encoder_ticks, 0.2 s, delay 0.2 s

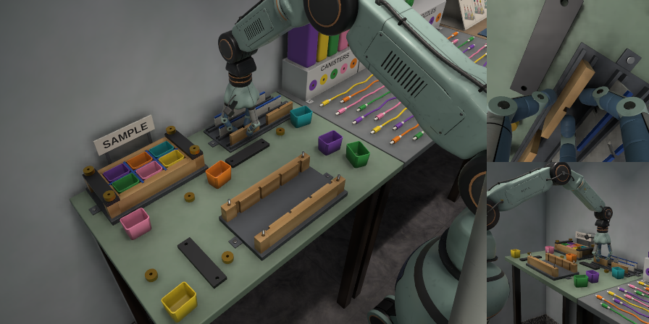R joints 2 50 69 0 52 -1, 604 -19 823, 0 0 -100, 100 -1 0, 30, tips 0 -23 146, 20 12 146, -20 12 146. Torso joints 251. Base. Camera -93 534 1496, 59 -46 -67, -65 -76 -5
2066,2611,2838,2048,2638,2037,30,0,-23,146,20,12,146,-20,12,146,251,0,0,2048

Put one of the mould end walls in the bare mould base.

2066,2614,2839,2048,2634,2037,23,0,-19,146,16,10,146,-17,10,146,251,0,0,2048
